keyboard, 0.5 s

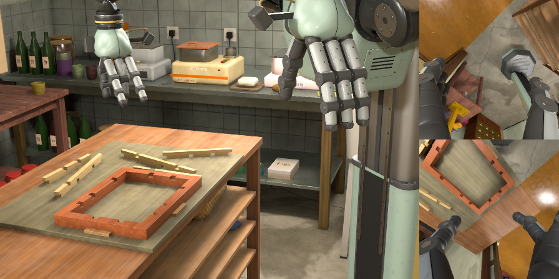R -213 315 1289, 1 100 -1, 50 -1 -87, 83, tips 0 -55 145, 23 103 129, 0 46 147, -23 103 129. L 132 205 774, 0 100 0, -39 0 92, 126, tips 0 76 145, 23 -74 147, 0 -74 147, -23 -74 147. Base. Camera 628, -1 31 95, 100 2 0

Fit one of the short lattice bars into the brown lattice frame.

R> a34 f28 w53 k1 q6 x36 thumb 0 12 0 middle 0 -18 0
